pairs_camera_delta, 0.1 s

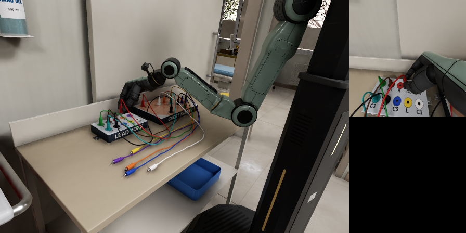R -220 -42 884, -50 86 -3, -63 -35 69, 0, tips 16 43 148, 22 68 151, 8 54 75, -13 52 67. Base. Camera 424, 9 -91 -40

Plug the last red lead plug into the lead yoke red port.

position x=-1 y=+3 z=+1 rotation rx=+0.1 ry=+0.3 rz=+0.7 thumb thumb_x=+5 thumb_y=+8 thumb_z=-2 index index_x=+1 index_y=-7 index_z=-2 middle middle_x=+0 middle_y=+0 middle_z=+1 ring ring_x=+0 ring_y=+0 ring_z=+0 | base forward=+0 left=+0 turn_left=+0.0
